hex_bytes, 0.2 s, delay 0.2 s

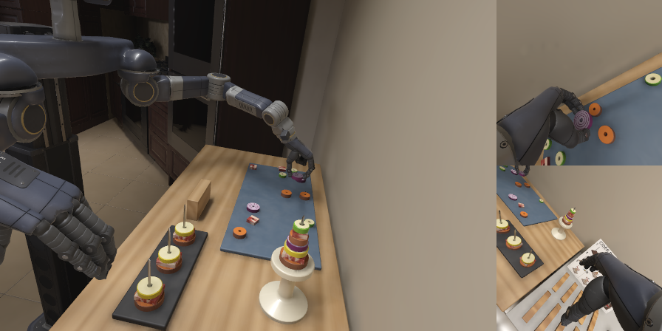R -199 268 269, 0 100 1, 98 0 17, 96, tips 15 -12 123, 21 106 124, 4 106 125, -13 107 122, -28 104 102. L 235 447 944, 1 100 0, -100 1 -1, 35, tips 15 -21 124, 23 -70 125, 6 -70 125, -10 -40 61, -21 -39 55. Base. Camera 542, 5 42 91, 99 -12 0

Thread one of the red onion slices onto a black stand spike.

8008008008008008000008008008008008008008008008008008008008008008009EC96776C800800800CBA8008008008008008008008008008017F97F27FB7F27F2800800800
